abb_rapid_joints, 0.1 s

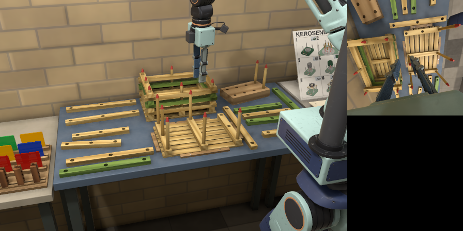R joints -45 35 -18 94 12 52 104, 480 276 204, 1 0 -100, -99 -15 -1, 34. Torso joints 399. Base. Camera -641 627 726, 84 -19 -51, -22 -97 -1
MoveAbsJ [-44.8,35.0,-17.9,94.3,12.5,52.1,103.6], vmax, fine, tool0;
g_MoveTo 33.8;
Set_torso [398.8];
Set_base [0.0,0.0,0.0];

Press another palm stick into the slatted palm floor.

MoveAbsJ [-39.1,33.8,-16.0,94.9,11.0,52.3,91.2], vmax, fine, tool0;
